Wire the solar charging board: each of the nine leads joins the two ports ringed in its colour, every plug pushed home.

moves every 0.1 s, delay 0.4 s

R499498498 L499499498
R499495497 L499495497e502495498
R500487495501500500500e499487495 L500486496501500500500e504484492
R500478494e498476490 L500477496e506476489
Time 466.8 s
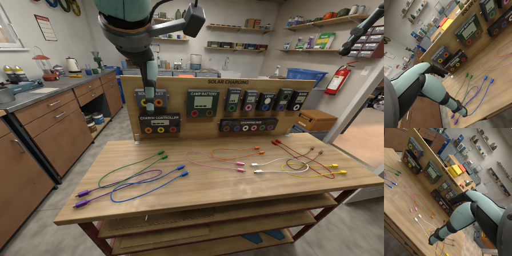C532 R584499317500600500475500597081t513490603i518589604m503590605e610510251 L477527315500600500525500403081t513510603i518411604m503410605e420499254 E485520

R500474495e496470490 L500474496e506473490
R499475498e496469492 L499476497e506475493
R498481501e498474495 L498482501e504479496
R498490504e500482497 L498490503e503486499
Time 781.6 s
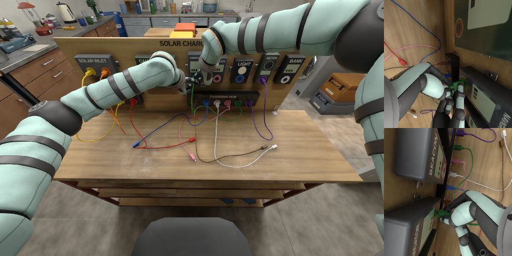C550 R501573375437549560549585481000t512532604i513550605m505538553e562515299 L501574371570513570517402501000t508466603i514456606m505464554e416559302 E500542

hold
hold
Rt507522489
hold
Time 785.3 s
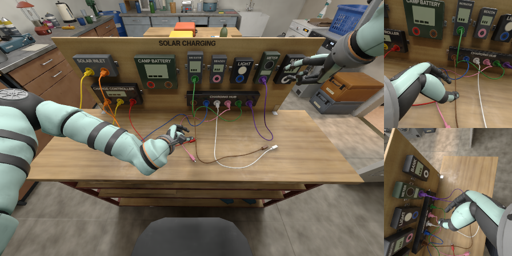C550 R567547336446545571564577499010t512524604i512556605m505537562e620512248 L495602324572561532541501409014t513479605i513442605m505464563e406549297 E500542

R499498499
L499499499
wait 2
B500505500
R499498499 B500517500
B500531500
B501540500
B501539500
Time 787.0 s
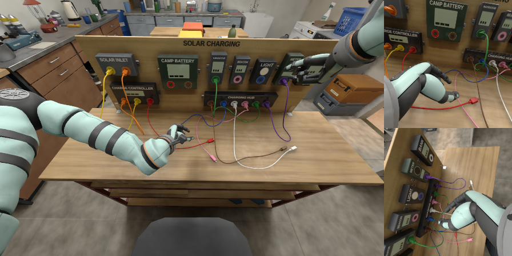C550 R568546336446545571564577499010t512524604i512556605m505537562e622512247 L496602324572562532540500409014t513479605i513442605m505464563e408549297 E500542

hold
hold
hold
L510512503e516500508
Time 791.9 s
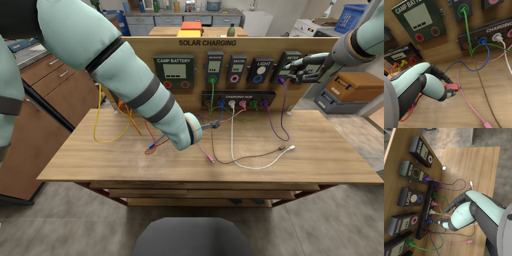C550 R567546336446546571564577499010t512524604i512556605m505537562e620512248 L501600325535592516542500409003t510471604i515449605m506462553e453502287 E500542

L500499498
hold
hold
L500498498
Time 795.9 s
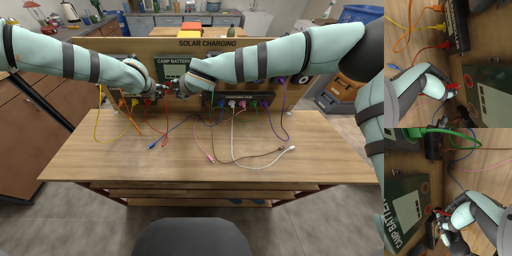C550 R481571357431512571517599500013t512522604i513557605m505537562e568519298 L470581366563532571550413495004t514472604i513449605m506462553e411512288 E500542

R501498499
hold
hold
hold
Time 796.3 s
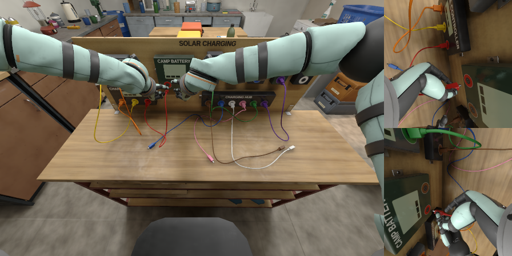C550 R481571357431512571517599500013t512522604i513557605m505537562e569519298 L470581366563532571550413495004t514472604i513449605m506462553e411512288 E500542

R498502504 L499498504496497500500
R496505509e491504503 L499498509494494500500
R496506511e489506504 L500499509496496500500
R496506510 L500499506
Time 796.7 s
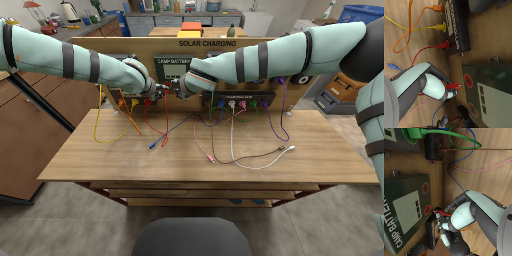C550 R481571357431512571517599500013t512522604i513557605m505537562e569519298 L470581366563532571550413495004t514472604i513449605m506462553e411512288 E500542

R497509507 L500498504
R498510505 L500497504
R499512501 L501498504
R500512499 L502498504
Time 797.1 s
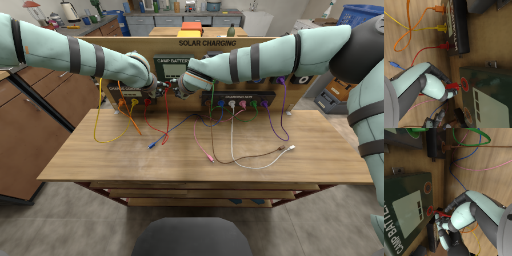C550 R479573361431512571517599500013t512522604i513557605m505537562e566520299 L469581369559536572550413503004t514472604i513449605m506462553e413511289 E500542

R501507499 L501498503
Lt501487496i502514495
R501500499 Lt502484494i503517493
L501499501t502482493i503520492
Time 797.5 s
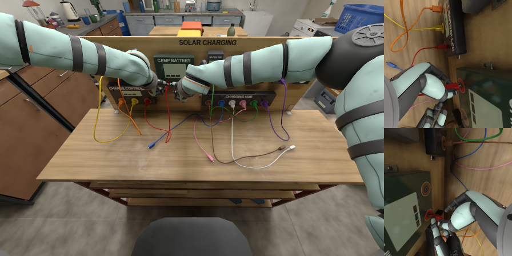C550 R478579364431512571517599500013t512522604i513557605m505537562e564524301 L469581372559536572550413503004t514472604i513449605m506462553e414513290 E500542

Lt503479492i504522490
Lt504477491i505524489
Lt504476490i505525488
hold
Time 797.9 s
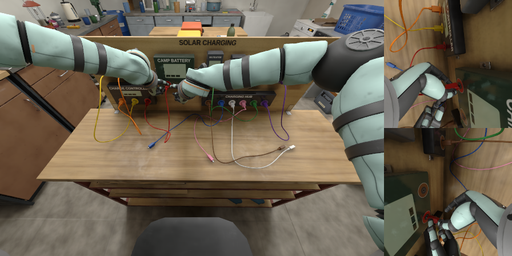C550 R478580364431512571517599500013t512522604i513557605m505537562e564526302 L469581372559536572550413503004t513472604i513449605m506462553e414513290 E500542

hold
R501499500
hold
hold
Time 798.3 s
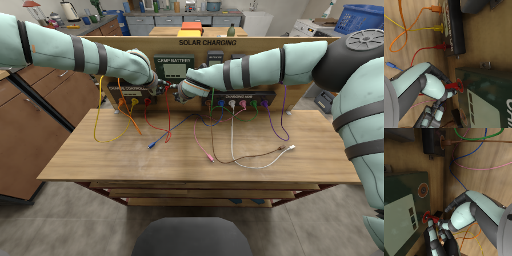C550 R478580364431512571517599500013t512522604i513557605m505537562e564526302 L469581372559536572550413503003t513471604i513449605m506462553e414513290 E500542

hold
R494500502t500505500i500496500
R488501505
R485502506
R486501506t500504500i500496500
R492500503i500496500
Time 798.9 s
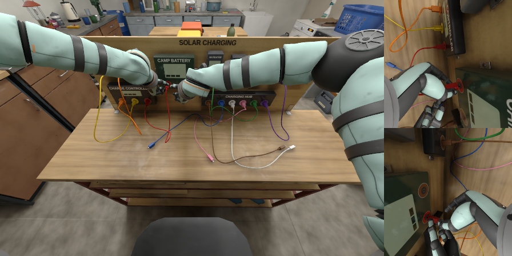C550 R478580364431512571517599500013t512522604i513557605m505537562e562526302 L469581372559536572550413503003t513471604i513449605m506462553e414513290 E500542

Rt500503500
Rt500503500i500496500
Rt500503500i500496500
Rt500504500i500496500
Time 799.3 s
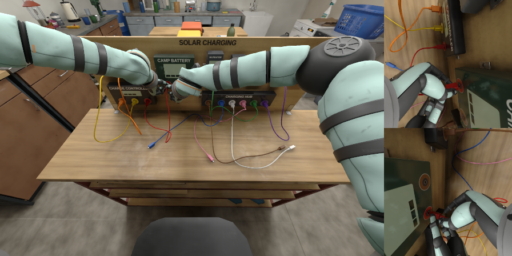C550 R472581367431512571517599500006t512527604i513553605m505537562e557528303 L469581372559536572550413503003t513471604i513449605m506462553e414513290 E500542

Rt500504500i500495500
R501498501t501500500i500498500 L501498501
R501498503t501507498i501492497m500500499 L501498502
R502498505t502514495i503485494m500500497 L502498502
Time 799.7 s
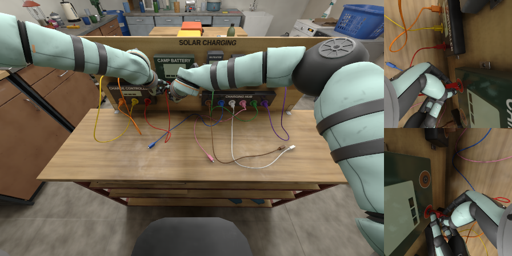C550 R471582367431512571517599500000t513530604i513548605m505537562e557529303 L469581372559536572550413503003t513471604i513449605m506462553e414513290 E500542

R502498506t502518493i503482492 L502498502
R502498507m500500497 L501498503
R502498509m500500497 L501498503
R501497510 L501497501
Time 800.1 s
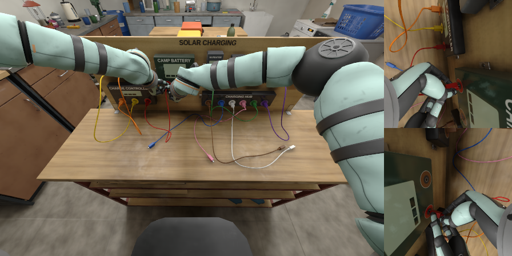C550 R471581368431512571517599500000t512531604i513546606m505537562e556529303 L469581373559536572550413503003t513471604i513449605m506462553e415513291 E500542

R502496510m500500497 L501497501
R502497511
hold
Rm500500498
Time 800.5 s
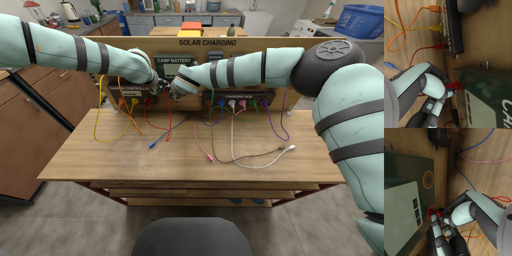C550 R471581369430513571517599499000t513533604i515547606m505537558e556530303 L470581374559536572550413503003t514471604i513448605m506462553e415514291 E500542

hold
hold
Rm500501498
hold
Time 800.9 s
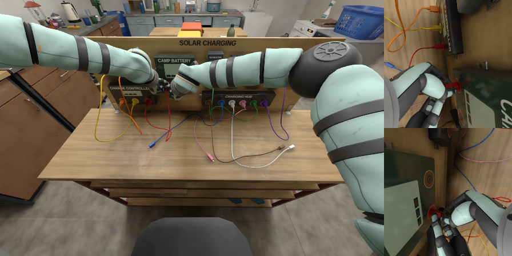C550 R471581370430513570517598499000t512533604i515547606m505537556e556530304 L470580375559536573550413503002t514470604i513447605m506462553e415515293 E500542

hold
R502498504t502514495i502483493 L501498500t502487495i503517494
R502498500t501506497i500491496m500499503 L501499499t500498499i500503499
R502498499t501494500i499504499m500500505 Lt500501500i500499500
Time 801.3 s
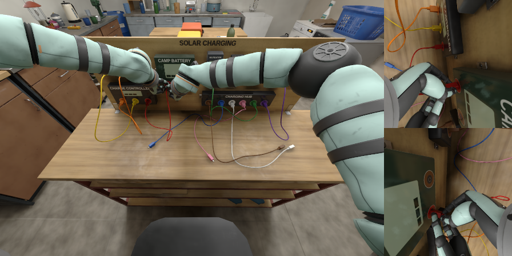C550 R471581370430513570517598499000t512533604i515547606m506537554e556530304 L470580375559536573550413503002t514469604i513447605m506462553e415515293 E500542

R503498498t501489501i499510500m500499508 L500497497t500501500i500498500
R511494497t501489501i499511500m500499507 L494492492t500502500i500498500e496493495
R519490494i499511500 L486486485t500502500i500498500
R524485481t500496500i500504500m500500502 L481478474t500503500
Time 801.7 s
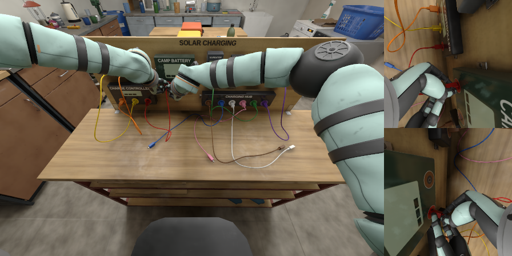C550 R471581369431513571517599499000t512532604i513547606m506537554e556529303 L470580374559536572549413503004t514471604i513446606m506462553e415514291 E500542

R525483468501499499500t500499500i500501500e530479490 L478473466499500501500t500504500i500500499m500501503e468492475
R523486465503495497500i500498500e529481489 L475469463499500502500i500501500m500501506e464494470
R520494469506491495500e526488490 L472469464500501503500i500501500m500501507e467493467
R515500478511486492500 L470469468500501505500t499502500m500502504e471492465
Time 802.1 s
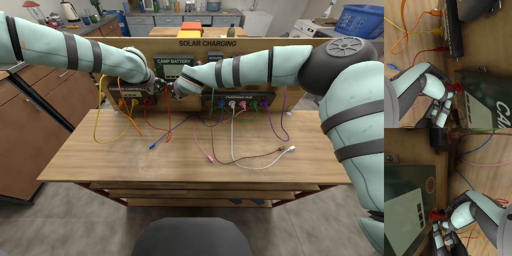C550 R475580368431512571517599500012t513522605i513557605m506536561e560528301 L466578371559536573549413503007t513472604i513444606m506462553e411511287 E500542

R511504486514481489500 L469470470500502506500m500500504
R509506489516479488500 L467470470500502507500m500500502e470506465
R509507488516479488500 L466470470500502507500
R509508487516479488500 L467470471500501507500m500499502
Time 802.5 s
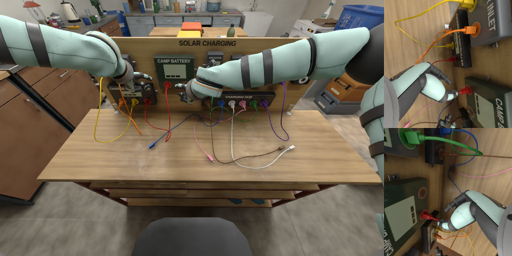C550 R485575355426511567521598506013t513521605i513558605m506537562e573520298 L455566356558537572552414503010t513476604i512443606m506464558e397506274 E500542

R508507488516479488500 L471472473500501507500
R509508488516479488500e512508498 L483483483
R509508488516479488500e517513498 L495494494
R509508490516479488500e519517498
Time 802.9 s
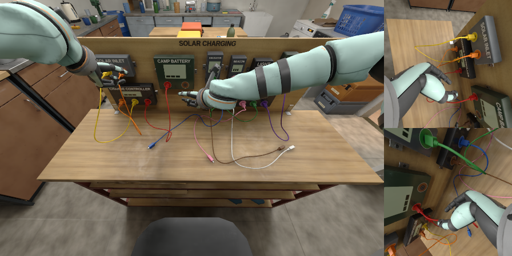C550 R489579348410513542531586540013t513521605i513557605m506537562e582520295 L439552342556543571560420500010t513477604i513444606m506464561e381509253 E500542

R508508490516479488500e516516498 L502499500500500501500
R508508488516479488500e514512497
R507506487516479488500e512510497
R506506487516479488500e509507497
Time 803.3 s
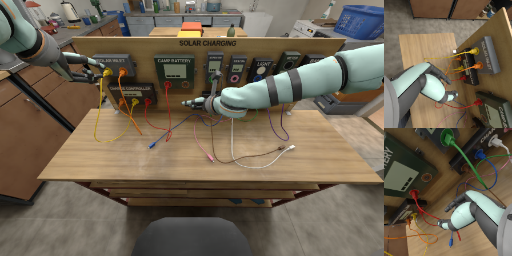C550 R492582343404522519529570566013t513521605i513557605m506537562e587523295 L433546336554545571564423500011t513477604i513444606m506463562e378511249 E500542

R506507487516479488500e507502497
R506508487516479488500e504500498 L500498499
R506507488516479488500e502498498
R506507488516480489500e501495498
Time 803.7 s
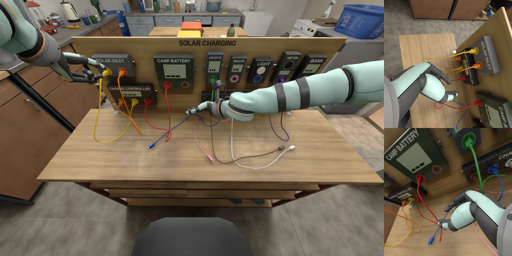C550 R495587338407538496515547587013t513521605i513557605m506537562e593528293 L433546336554545571564424500011t513477604i513444606m506463562e378510248 E500542

R505506488515481489500e498493499
R504505488513483490500e494491500
R504504489511485491500e493489500
R504505490510486492500e494490500
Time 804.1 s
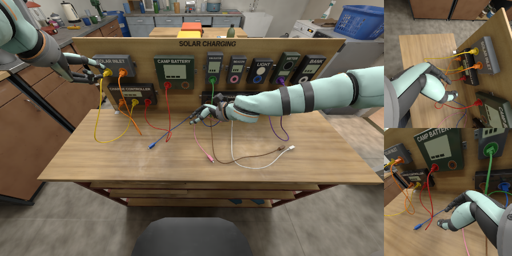C550 R499592332422559479489520597013t513521605i513557605m506537562e596528291 L433546336554545571564424500011t513477604i513444606m506463562e378511249 E500542

R503504492510487493500e493492501
R502502494506492495500e495495501
Re497499501
R501499499
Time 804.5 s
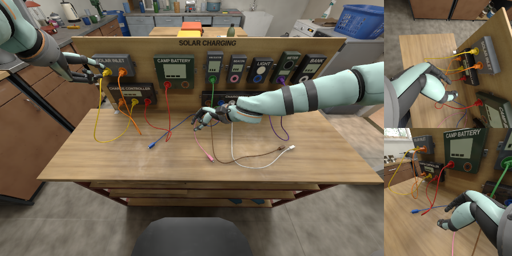C550 R501595327438574474466505594013t513521605i513557605m506537562e594524291 L433546336554545571564424500011t513477604i513444606m506463562e378510248 E500542

hold
hold
hold
R500498498 L501498499
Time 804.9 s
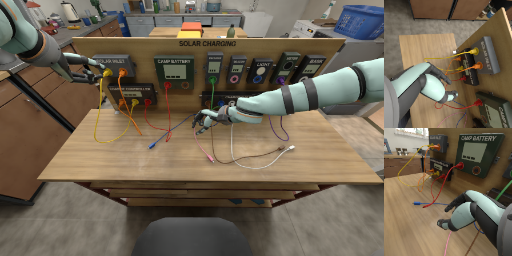C550 R502597326444579474457500590013t513521605i513557605m506537562e594523291 L433546336554545571564423500011t513477604i513444606m506463562e378510249 E500542

hold
hold
hold
B500504500
B500516500
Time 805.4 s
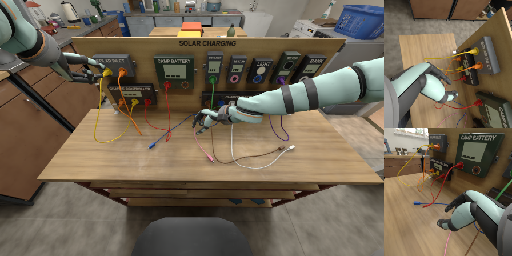C550 R502596326444579474457500591013t513521605i513557605m506537562e594523291 L433546336554545571564424500011t513477604i513444606m506463562e378510249 E500542

L498499499 B500532500
B500545500
B500551500
B499550500
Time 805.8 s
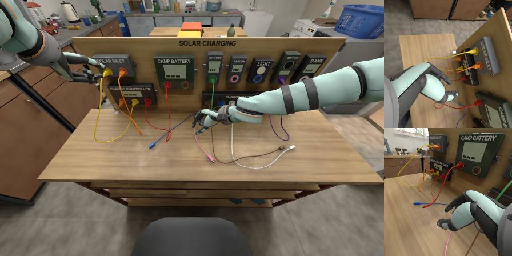C550 R501596326444578474457500591013t513521605i513557605m506537562e591523291 L432546336554546571565424500011t513477604i513444606m506463562e376510249 E500542

B499543499
R507499498 B500530499
B500513500
hold
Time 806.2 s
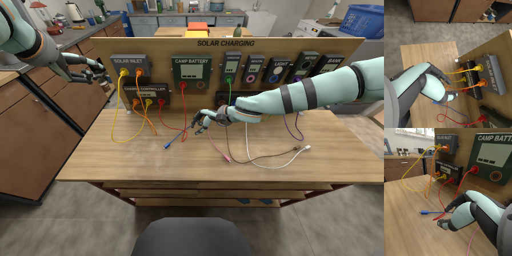C550 R502596325445579474457500590013t513521605i513557605m506537562e595523291 L432547336554545571564423500011t513477604i513444606m506463562e380511248 E500542

hold
hold
hold
hold
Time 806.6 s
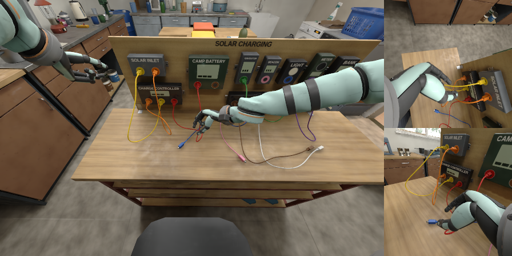C550 R503596325444579474458500591013t513521605i513557605m506537562e596523290 L434546337554545571564423500011t513477604i513444606m506463562e381510249 E500542

hold
hold
hold
hold
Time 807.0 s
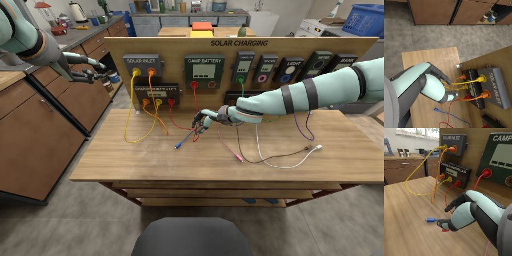C550 R501596325444579474457500591013t513521605i513557605m506537562e593523291 L432546336554546571565424500011t513477604i513444606m506463562e378510249 E500542

R492514506
R483528513
R483528514
R488522511
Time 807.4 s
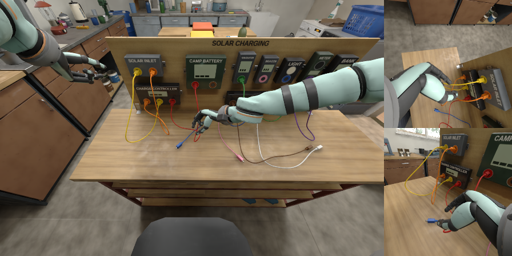C550 R502596325444579474458500591013t513521605i513557605m506537562e593523291 L433546336554546571564424500011t513477604i513444606m506463562e378510249 E500542

R493513506
R497505502
R500501500
hold
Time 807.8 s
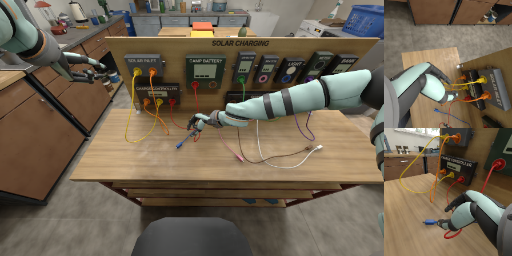C550 R495608331445579473457501590013t513521605i513557605m506537562e588535297 L433546336554546571564423500011t513477604i513444606m506463562e379510248 E500542

hold
R500499499
R499501498
R490513493
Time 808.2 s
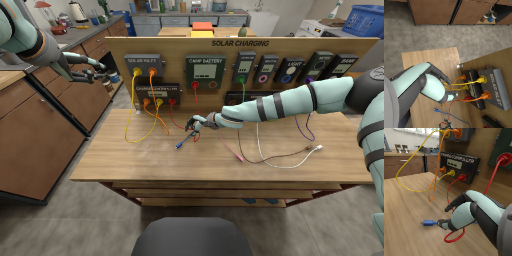C550 R494610332444579474457500590013t513521605i513557605m506537562e587537298 L433546336554545571564424500011t513477604i513444606m506463562e378510249 E500542

R481526488500501500500e496544506
R480528489e496549504
R485524492e496543501
R491519494e496532499
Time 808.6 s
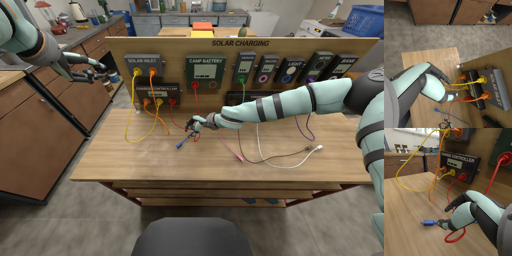C550 R493611332444579474458500591013t513521605i513557605m506537562e587538298 L433546336554545571564424500011t513477604i513444606m506463562e378510249 E500542

R495514496
R498507497
R500502498
hold
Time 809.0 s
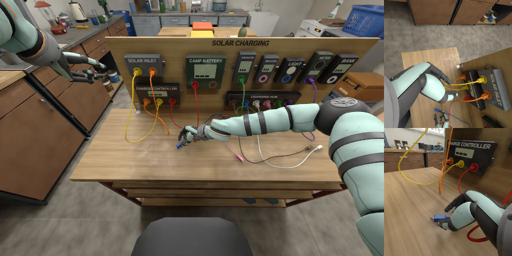C550 R485624327444579474458501591013t513521605i513557605m506537562e585559300 L433546336554545571564424500011t513477604i513444606m506463562e378510249 E500542

hold
Rt500505500i500495500
hold
Ri500495500
Rt500505500i501495500
Rt500505500i501495500
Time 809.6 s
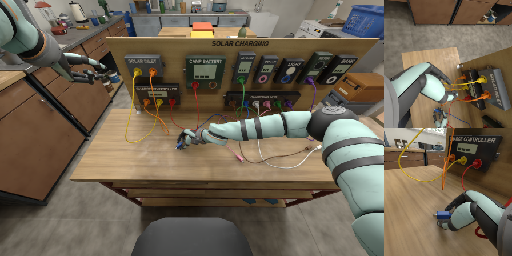C550 R484626327444579474458500591013t513521605i513557605m506537562e584562300 L433546337554545571564423500011t513477604i513444606m506463562e378510249 E500542

Ri501495500
Rt500505498i501495498
Rt500515494i502485494m500500498
Rt501519492i503482492m500500497
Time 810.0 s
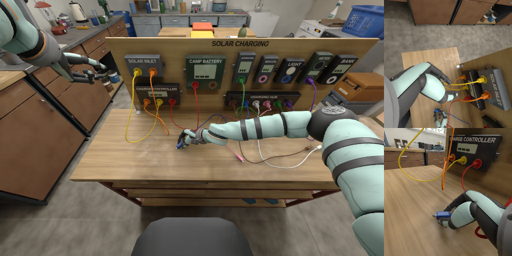C550 R484626327444579474458500591006t513526605i513552605m506537562e584562300 L433546337554545571564424500011t513477604i513444606m506463562e378510249 E500542

Rt500512496i501490496
R502494494i502489496m500500497
R505486487m500500497
R507476480
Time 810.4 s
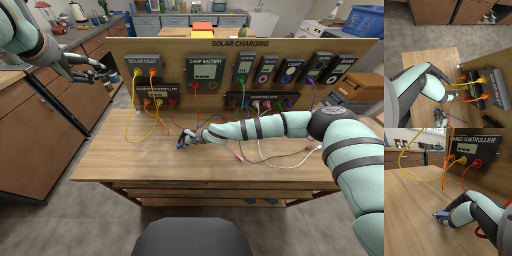C550 R484626327444579474458500591002t513529604i513549605m506537561e584562300 L433546337554545571564423500011t513477604i513444606m506463562e378510249 E500542

R508467474
R507459476t501513496i502487496m500500497
R504451484t501515495i502485494
R502447487500500500500t502518493i503482492
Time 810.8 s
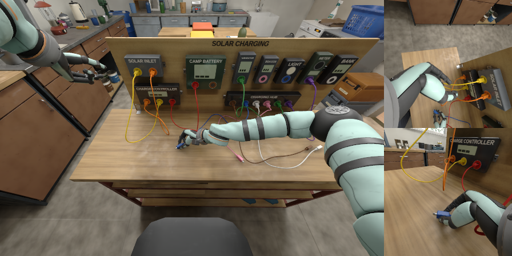C550 R485624325444579474458500591001t513529604i513549605m506537558e586561299 L433546336554545571564423500011t513477604i513444606m506463562e378510249 E500542

R501447485t502520492i504480491m500501498
R501460486t502523490i504478489
R501481492t503525488i505477488
hold
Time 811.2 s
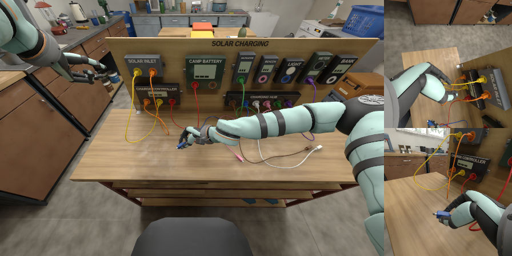C550 R488607316444579475459500591001t513529604i513549605m506537555e592550297 L433546337554545571564424500011t513477604i513444606m506463562e378510249 E500542

hold
Rt503524489i505476488
hold
R500499498
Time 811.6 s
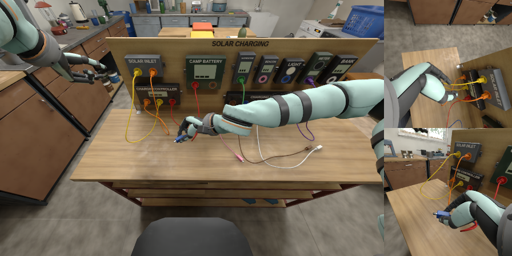C550 R488591311444579475459500591001t513530604i513548605m506538553e594537295 L433546337554545571564423500011t513477604i513444606m506463562e378510249 E500542

B500494500
B500483500
B500471500
B500460500
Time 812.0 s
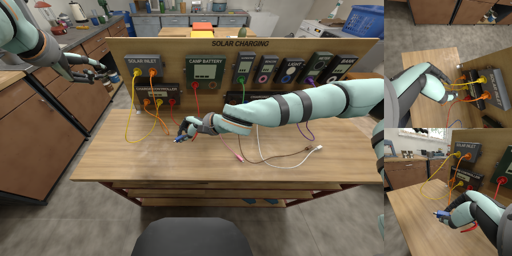C550 R488591311444579475459500591001t514530604i513548605m506538553e594537295 L433546337554545571564424500011t513477604i513444606m506463562e378510249 E500542

Rt502521491i504479490 B500450501
Rt501514495i503486494m500500499 B499443501
Rt500510497i502489496 B499439500
B500436500
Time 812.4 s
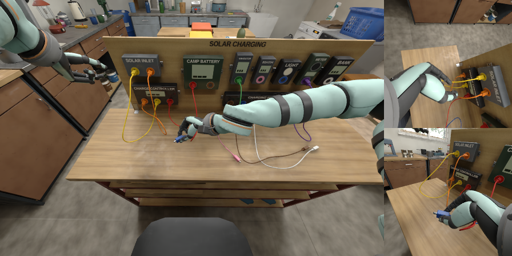C550 R490591311445579475459500591001t514530604i513548605m506538553e597538295 L434547337554545571564423500011t513477604i513444606m506463562e382510249 E500542

B500436500
Rt501512496i501489496 B500439500
B500444500
B499451500
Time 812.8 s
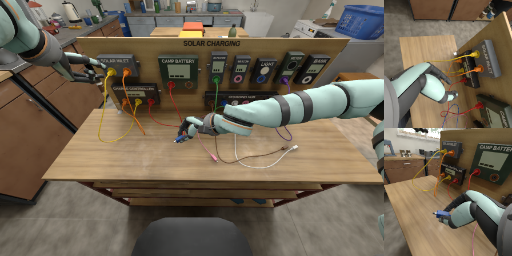C550 R489591311444579475459500591002t514529604i515549605m506538553e594538295 L433546337554546571565424500011t513477604i513444606m506463562e378510249 E500542

B499460500
B500471501
B500483501
hold
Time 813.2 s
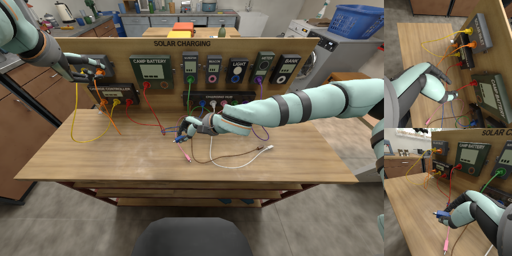C550 R488591311444579475459500591002t514529604i513549605m506538552e593537295 L432546337554546571565424500011t513477604i513444606m506463562e377510249 E500542

hold
hold
hold
hold
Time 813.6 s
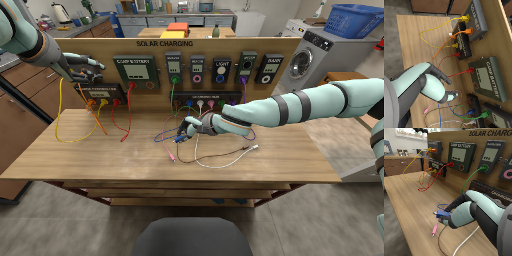C550 R487591311444579475459500591002t514529604i513549605m506538552e592538295 L432546337554546571565424500011t513477604i513444606m506463562e376511249 E500542

hold
hold
hold
hold
